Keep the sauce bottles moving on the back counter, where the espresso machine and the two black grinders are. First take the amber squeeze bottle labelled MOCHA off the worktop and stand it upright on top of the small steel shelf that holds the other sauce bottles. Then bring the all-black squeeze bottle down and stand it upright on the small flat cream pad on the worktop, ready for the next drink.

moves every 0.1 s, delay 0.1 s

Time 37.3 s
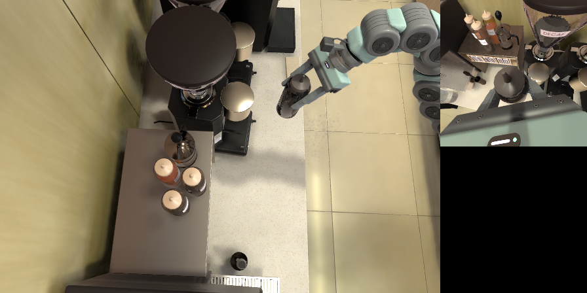C574 R549701346442579480468500595060e632675345

R491526531500503501500
R495533538500503501500
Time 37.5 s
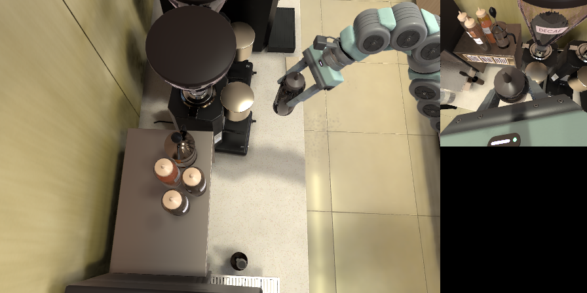C574 R546706351441579481469500595060e632678348

R499537540500502500500
R503537541500502500500e506523526
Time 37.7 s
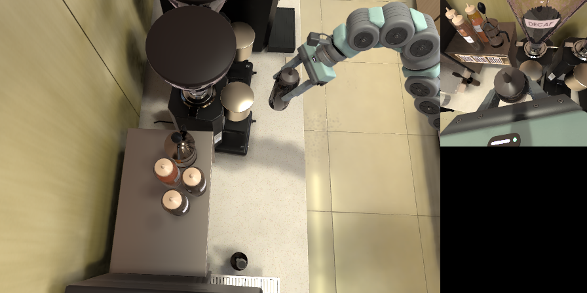C574 R545714359441578482471500596060e633682353

R507537541e508525528
R510537541501501500500e513531533
